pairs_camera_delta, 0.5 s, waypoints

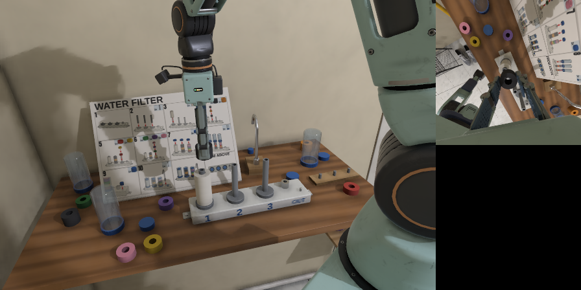R -34 2 654, 5 89 46, -5 -46 89, 41. Base. Camera 1367, -5 -88 -47

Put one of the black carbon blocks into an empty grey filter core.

position x=+74 y=+18 z=+19 rotation rx=+0.4 ry=-0.3 rz=-0.4 grip=-10 | base forward=+0 left=+0 turn_left=+0.0
